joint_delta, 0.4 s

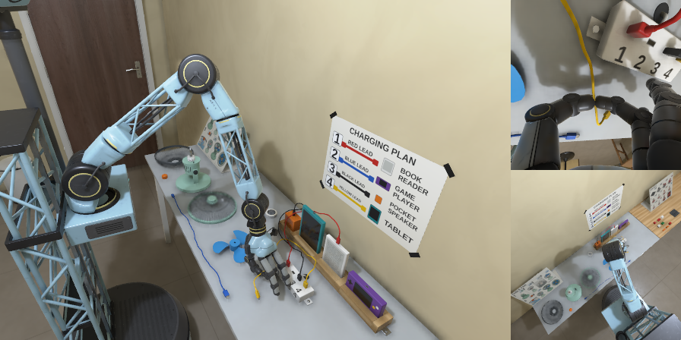R joints 7 47 -25 118 17 12 29, 558 -337 31, 0 -28 -96, 37 -89 26, 0, tips 0 -14 158, 30 95 176, 0 7 160, -30 94 176. Torso joints 500. Base. Camera 206 -1011 940, 36 78 -52, 91 -41 2

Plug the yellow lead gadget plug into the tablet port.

R506499469474512596531500t500507495i500500500m500487493r500501500 B500500500
